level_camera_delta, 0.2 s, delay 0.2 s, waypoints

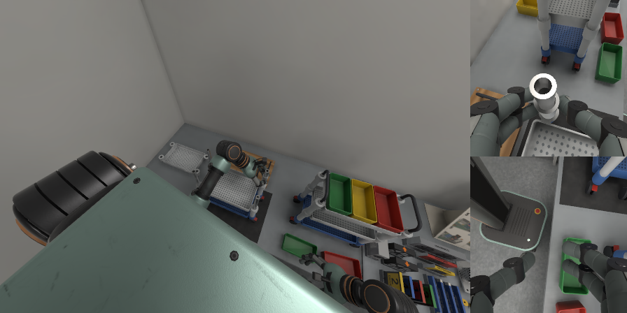R 239 662 -14, -35 91 22, 25 -14 96, 30, tips 0 -24 145, 12 23 146, -12 23 147. L 129 613 315, 64 76 -6, -15 5 -99, 17, tips 0 17 145, 12 -15 146, -12 -18 147. Base. Head 33 55. Camera 878, 0 82 57, 100 0 0

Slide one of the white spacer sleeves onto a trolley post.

R499500500499500500501t500500500i500501500m500500499 L500500500500500500515t500509500i500488500m500490500 B500499500
